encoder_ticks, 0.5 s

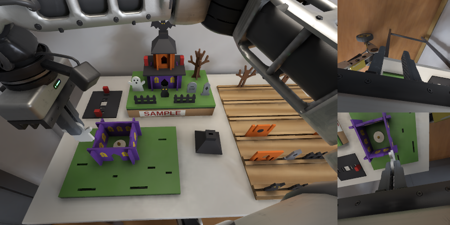R joints 101 -3 -86 91 -79 93 21, 333 103 187, 0 -1 -100, -96 26 0, 4. L joints 117 89 -106 118 95 -99 -76, 331 401 167, 0 0 -100, 97 -26 0, 34. Torso joints 349. Base. Head -17 50. Camera 114 -22 437, 61 -19 -77, -29 -96 0
3194,2008,1065,3086,1149,3106,2282,4,3375,3065,842,3390,3129,918,1183,34,349,0,0,2048,1855,2618

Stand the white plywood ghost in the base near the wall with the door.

3101,1890,970,2945,1064,3017,2250,0,3375,3066,842,3390,3129,919,1183,34,349,0,0,2048,1855,2617
